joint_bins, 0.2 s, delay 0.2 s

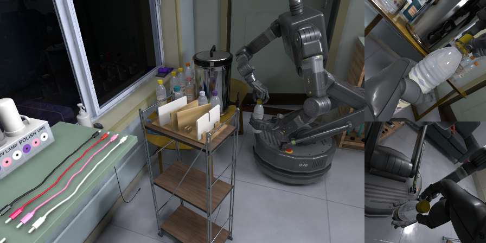R joints 67 10 -87 101 83 -79 -70, 268 72 546, 1 0 -100, -91 41 -1, 36, tips 15 21 125, 23 72 125, 6 72 125, -10 41 65, -21 39 60. L joints 5 26 -52 67 11 52 86, 269 37 418, 8 -100 -2, -100 -8 -2, 33, tips 17 -20 125, 24 -78 128, 3 -57 120, -14 -61 120, -28 -92 108. Torso joints 98. Base. Camera 537 1562 1278, 13 -85 -51, -99 -11 -6

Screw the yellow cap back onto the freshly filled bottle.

129 125 127 126 129 123 121 95 128 128 128 128 128 128 128 128 128 128 128 128 128 128 128 146 134 110 123 114 134 147 47 128 128 128 128 128 128 128 128 128 128 128 128 128 128 128 128 128 128 128
